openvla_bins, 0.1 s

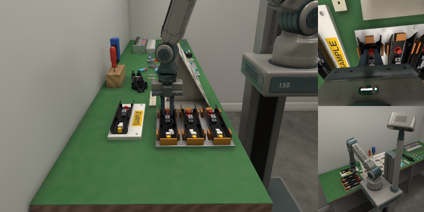R 31 22 976, 1 91 41, 100 -1 -1, 18. Base. Camera 446, -1 -91 -40

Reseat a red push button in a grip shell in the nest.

128 123 126 128 128 128 40 128 128 128
